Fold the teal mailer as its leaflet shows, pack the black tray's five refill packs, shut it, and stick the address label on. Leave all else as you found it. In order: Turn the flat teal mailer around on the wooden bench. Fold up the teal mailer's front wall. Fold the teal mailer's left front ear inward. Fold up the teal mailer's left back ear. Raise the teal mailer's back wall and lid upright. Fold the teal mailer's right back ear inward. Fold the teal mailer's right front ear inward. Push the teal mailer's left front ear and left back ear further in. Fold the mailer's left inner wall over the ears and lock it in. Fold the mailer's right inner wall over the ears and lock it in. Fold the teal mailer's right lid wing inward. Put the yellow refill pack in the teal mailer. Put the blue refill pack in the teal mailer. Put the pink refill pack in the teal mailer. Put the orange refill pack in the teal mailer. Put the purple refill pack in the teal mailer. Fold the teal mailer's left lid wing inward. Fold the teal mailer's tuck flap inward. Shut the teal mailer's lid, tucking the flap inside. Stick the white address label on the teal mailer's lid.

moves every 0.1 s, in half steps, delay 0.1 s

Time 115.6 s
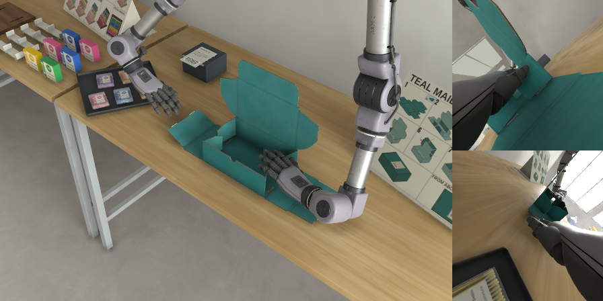C543 R438773604505600496579494439029t555604574i530643597m505653602r480645597l456622585e469676642 L535777515458579544539560430030t557397574i530357597m505346602r480355598l456379586e587690510

Lt496499500l502506506
Ll502506506
Lt496498500
R507510500500500497500 Ll502505505
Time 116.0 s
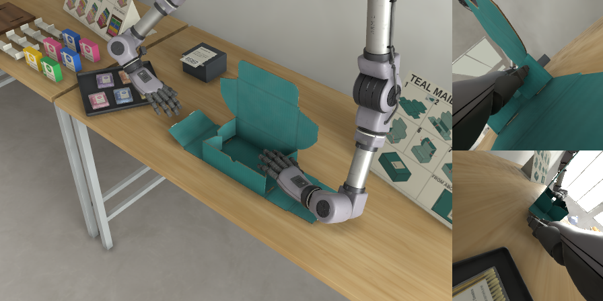C543 R438773604504600496579494439029t555604574i530643597m505653602r480645597l456622585e469676642 L535777515458579544539560430030t557397574i530357597m505346602r480355598l456380587e586690510

R518532491 L507532512
R530538480 Lt495498501l502504505
R540526473 Lt496499501i497519517
R545512467499498498500 Lt494498501
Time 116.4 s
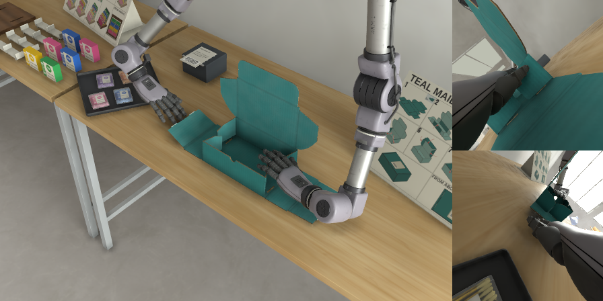C543 R445779599506600496579493439029t555604574i530643597m505653602r480645597l456622585e471679637 L535777515458579544539560430030t557396574i530358597m505346602r480355598l456379586e587690510

R555510460495500494500 Lt492497500i497518517l502504505
R560508453493500490500m500500501 L505532511l501504505
R562504452492500489500 Lt492497500i497518517l501503505
R557490456494500492500
